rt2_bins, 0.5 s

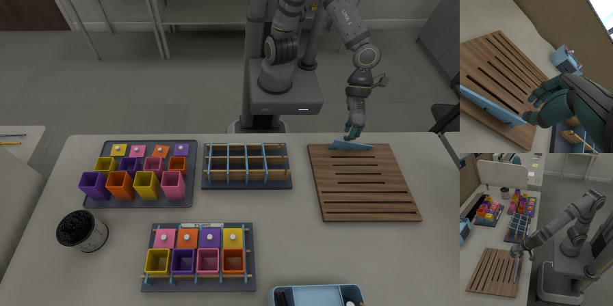R 408 175 112, 0 -1 -100, 99 -11 1, 16, tips 13 25 105, 20 54 106, 5 54 105. Base. Camera 866 -182 694, -55 -1 -83, 0 100 -1

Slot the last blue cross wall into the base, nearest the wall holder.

0 126 139 120 129 128 143 201 128 128 128 128 128 128 128 128 128 128 128 128
